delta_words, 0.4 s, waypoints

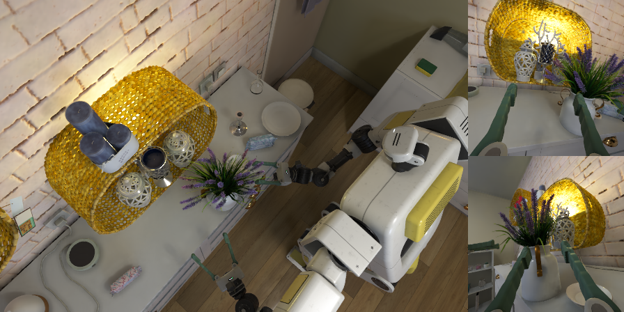R 157 1347 490, -89 -45 -13, -13 -3 99, 66. L -39 1286 173, -56 -7 83, 83 -1 56, 124. Camera 2285, 4 92 39, 100 -4 0

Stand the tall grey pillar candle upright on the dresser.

R right 0 L left 11 up 16 near 7 ccw 1
